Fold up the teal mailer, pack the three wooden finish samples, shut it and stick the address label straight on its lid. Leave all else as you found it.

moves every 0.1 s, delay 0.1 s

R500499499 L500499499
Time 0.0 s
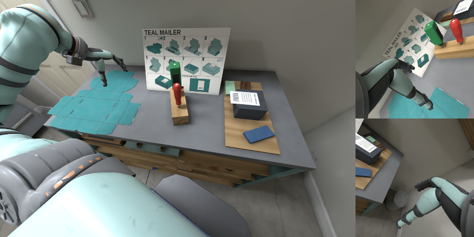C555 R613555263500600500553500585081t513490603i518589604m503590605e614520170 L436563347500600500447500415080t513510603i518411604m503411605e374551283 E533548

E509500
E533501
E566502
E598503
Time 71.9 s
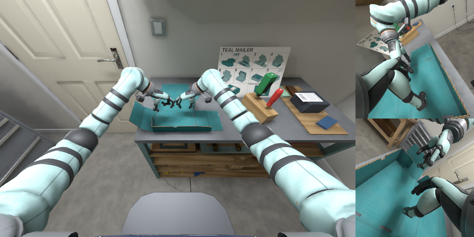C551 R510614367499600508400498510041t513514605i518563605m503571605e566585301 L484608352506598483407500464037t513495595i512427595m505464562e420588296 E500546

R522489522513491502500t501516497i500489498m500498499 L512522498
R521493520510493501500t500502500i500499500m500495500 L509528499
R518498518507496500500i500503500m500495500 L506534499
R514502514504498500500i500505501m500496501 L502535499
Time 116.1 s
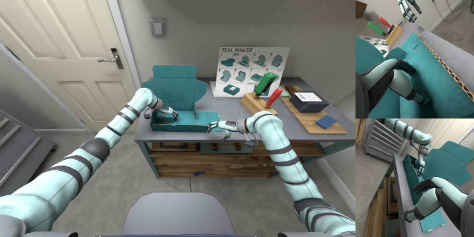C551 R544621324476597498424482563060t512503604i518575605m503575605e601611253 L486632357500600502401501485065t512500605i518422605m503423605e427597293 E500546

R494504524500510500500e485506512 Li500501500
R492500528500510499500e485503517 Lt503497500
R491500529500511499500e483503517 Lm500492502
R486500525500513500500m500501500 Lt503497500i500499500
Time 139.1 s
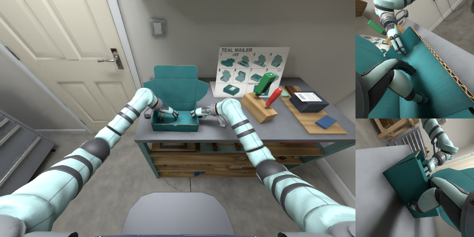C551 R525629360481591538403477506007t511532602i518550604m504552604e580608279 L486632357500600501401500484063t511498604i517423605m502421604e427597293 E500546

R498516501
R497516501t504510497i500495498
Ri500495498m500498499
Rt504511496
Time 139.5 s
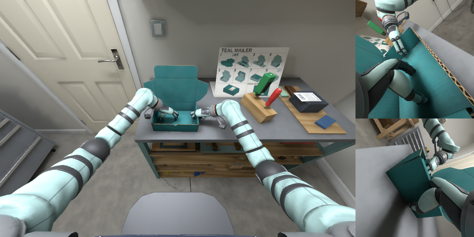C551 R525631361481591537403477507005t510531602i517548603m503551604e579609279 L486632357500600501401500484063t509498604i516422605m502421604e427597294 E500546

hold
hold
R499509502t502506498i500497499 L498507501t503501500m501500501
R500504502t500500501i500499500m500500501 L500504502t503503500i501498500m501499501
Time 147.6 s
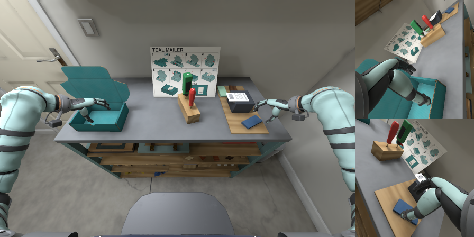C551 R597603342486599500460495591061t513503605i518576606m503576605e622589252 L413597337511598514437517424073t513503604i517419605m503418605e378591251 E500546

R528526533493495504500e484495542
R516517519497497502500
R504505505500499500500
hold
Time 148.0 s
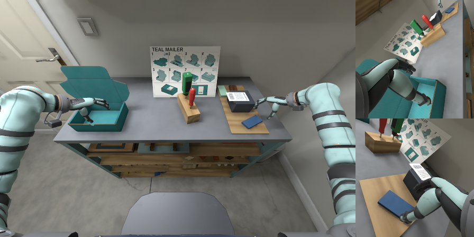C551 R606612353481598490454500589065t512500605i518578606m503578605e616586268 L413597336511598514437517424073t513503604i517419605m503418605e378590250 E500546

hold
hold
hold
R500499501
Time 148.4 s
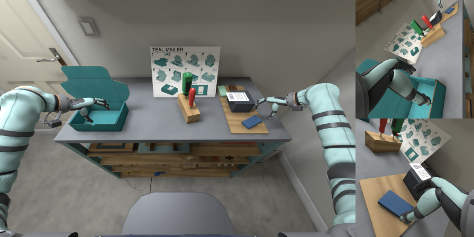C551 R607612353481598491455500589065t512500605i518578606m503578605e616586268 L413597336511598514437517424073t513503604i517419605m503418605e378591251 E500546

R500499501
R500499500
hold
hold
R497512498
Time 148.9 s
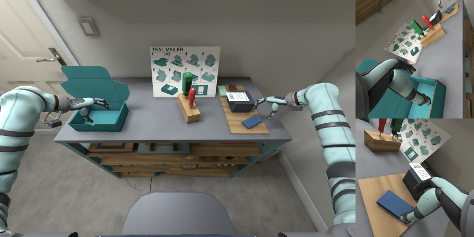C551 R607612354481598491455500589065t512500605i518578606m503578605e616586268 L413597336511598514437517424073t513503604i517419605m503418605e378590251 E500546

R494526497500499500500
R494529497
R495526497500499500500
R496521497
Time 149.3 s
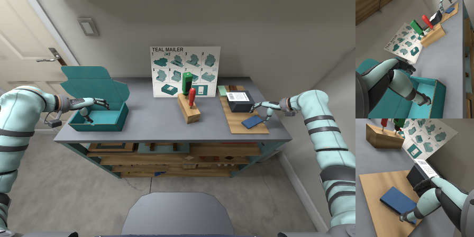C551 R605621353481598491454500589065t512500605i518578606m503578605e614591267 L413597336511598514437517424073t513503604i517419605m503418605e378591251 E500546

R496515497
R498508498
hold
hold
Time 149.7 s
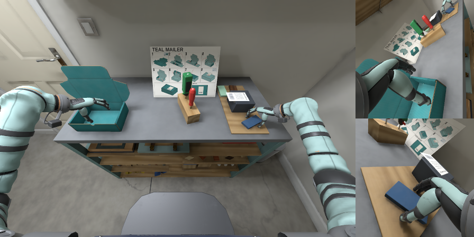C551 R603629352481598490453500588065t512500605i518578606m503578605e612594266 L413597336511598514437517424073t513503604i517419605m503418605e378590251 E500546

Rt500503500i500498500m500497500
Rt500505500i500496500m500495500
Ri500496500m500495500
Rt500505500i500496500m500495500
Rt500505500i500496500m500495500
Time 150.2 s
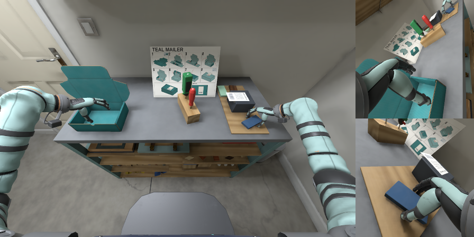C551 R603629352481598490453500588058t512504605i518574606m503574605e612594266 L413597336511598514437517424073t513503604i517419605m503418605e378590251 E500546

Ri500496500m500495500
Rt500504500i500496500m500495500
Rt500504500i500495500m500495500
Rt500499500i500495500m500501500
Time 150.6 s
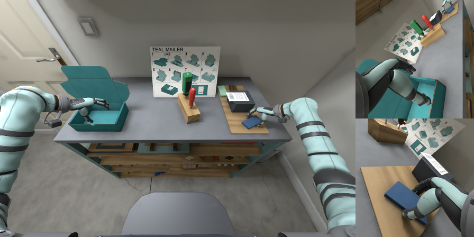C551 R603629352481598490453500588048t513508605i518569606m503568605e612594266 L413597336511598514437517424073t513503604i517419605m503418605e378590251 E500546

Rt500501500i500499500m500499500
Rt501517498i500491499m500495499
Rt503534492i500481496m500489497
Rt504542486i499474493m500485496
hold
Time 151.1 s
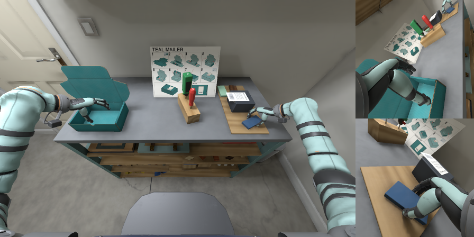C551 R603629352481598490453500588044t513511604i518567605m503568605e612594266 L413597336511598514437517424073t513503604i517419605m503418605e378590251 E500546

Rt504541485i499472492m501483496
hold
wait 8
R500498498
hold
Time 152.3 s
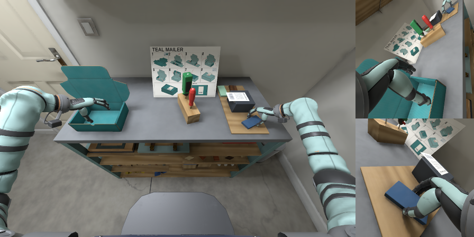C551 R603629352481598490453500588043t513511605i517567605m504567605e612594266 L413597336511598514437517424073t513503604i517419605m503418605e378590251 E500546

hold
hold
R499489499
R499479498
R499471495t502541485
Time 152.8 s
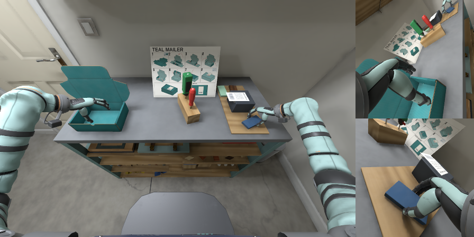C551 R603627352481598490453500588043t513511605i517567605m504567605e612593266 L413597336511598514437517424073t513503604i517419605m503418605e378590251 E500546

R498466493
R496463490500500500500
R494462487501500499500e511489493
R490467482503502498500
